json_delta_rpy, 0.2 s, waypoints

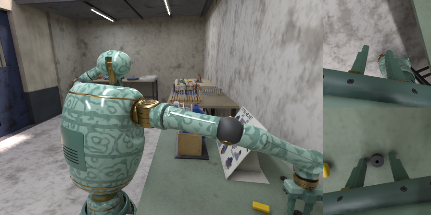R 277 -782 777, 0 0 -100, 50 -87 0, 44. L 466 355 1120, 25 -3 -97, -12 -99 0, 33. Base. Camera -455 -714 1327, 77 58 -26, 59 -80 -2

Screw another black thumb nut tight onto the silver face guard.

{"right": {"position": {"x": 0.0, "y": 0.1, "z": 0.0}, "rotation": {"roll": -0.4, "pitch": -0.2, "yaw": 0.0}, "grip": 0.04}, "left": {"position": {"x": 0.0, "y": 0.1, "z": -0.1}}, "base": {"forward": -0.2, "left": -0.1, "turn_left": 0.0}}
